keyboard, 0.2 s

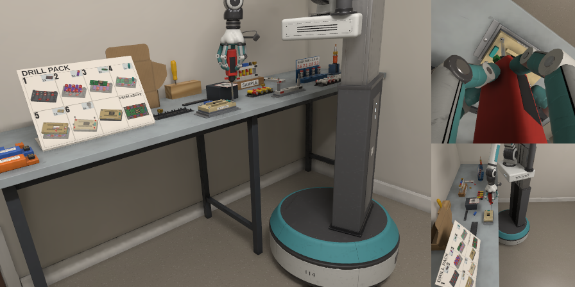R 58 176 1412, -7 100 -1, -96 -7 -26, 46, tips 0 -19 146, 25 -10 146, 22 30 146, -23 30 145, -26 -10 145. Base. Camera 1183, -3 34 94, 100 8 0

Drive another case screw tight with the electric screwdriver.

> f1 x15
